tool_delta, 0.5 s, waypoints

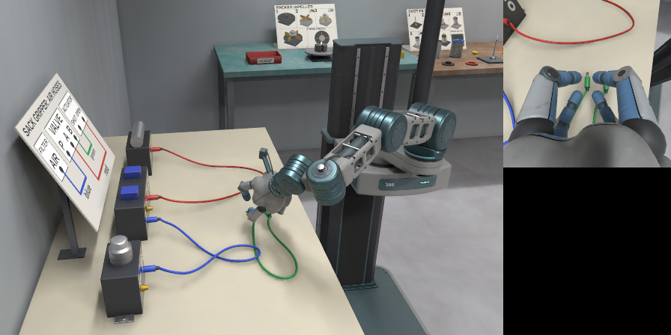R 11 674 1132, -34 67 66, 84 53 -10, 34, tips 0 -27 158, 27 0 157, 0 27 158, -27 0 157. Base. Camera 747, 0 45 89, 100 0 0

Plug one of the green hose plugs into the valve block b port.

R495506552497498502501t500501500m500500500r500500500 B500500500
